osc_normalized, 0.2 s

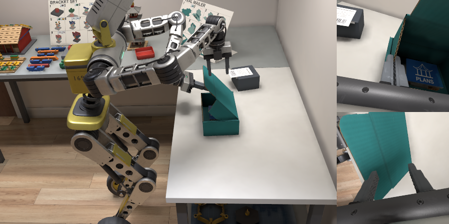R 516 -77 258, 6 0 -100, 100 0 6, 60. L 469 36 113, 92 1 -39, 2 -100 1, 2. Base. Camera 421 -1426 1017, -8 81 -58, 100 4 -8

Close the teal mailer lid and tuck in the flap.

[-0.020, 0.000, -0.025, 0.000, 0.000, 0.000, -0.09, 0.000, 0.000, 0.000, 0.000, 0.000, 0.000, 1.00, 0.000, 0.000, 0.000]
